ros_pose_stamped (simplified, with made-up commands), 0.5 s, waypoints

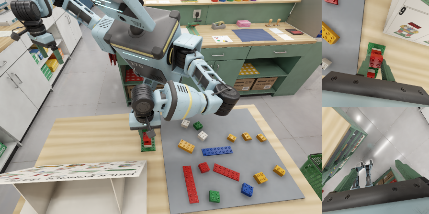R 434 -313 220, 0 0 -100, 0 -100 0, 110. L 510 276 76, 0 0 -100, 56 -83 0, 31. Base. Camera 789 495 625, -60 -33 -73, -49 87 0
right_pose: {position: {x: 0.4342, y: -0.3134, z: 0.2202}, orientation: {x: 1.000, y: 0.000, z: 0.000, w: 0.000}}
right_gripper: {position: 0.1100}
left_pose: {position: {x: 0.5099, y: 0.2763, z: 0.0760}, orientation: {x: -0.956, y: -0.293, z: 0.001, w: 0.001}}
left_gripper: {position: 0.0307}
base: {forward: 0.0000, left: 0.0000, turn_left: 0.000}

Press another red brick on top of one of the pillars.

right_pose: {position: {x: 0.4342, y: -0.3134, z: 0.2201}, orientation: {x: 1.000, y: 0.000, z: 0.001, w: 0.000}}
left_pose: {position: {x: 0.5091, y: 0.2765, z: 0.0662}, orientation: {x: -0.956, y: -0.292, z: 0.001, w: 0.001}}
left_gripper: {position: 0.0006}
base: {forward: -0.0002, left: 0.0002, turn_left: 0.000}
